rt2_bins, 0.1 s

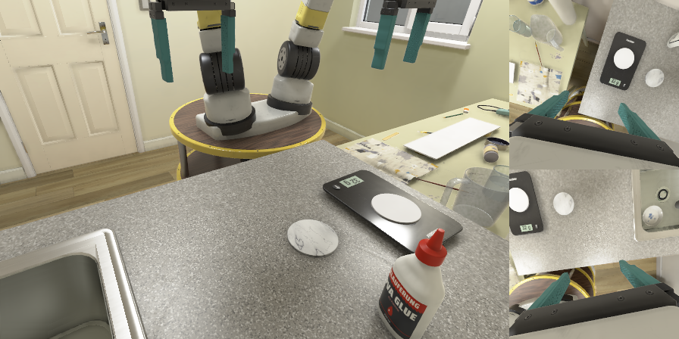R 356 -370 269, 0 0 -100, 0 -100 0, 110. L 513 10 277, 0 0 -100, 0 -100 0, 110. Camera 853 -621 396, -67 52 -52, 60 80 2

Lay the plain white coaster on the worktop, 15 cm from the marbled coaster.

0 138 137 123 128 128 128 0 128 138 128 128 128 128 0
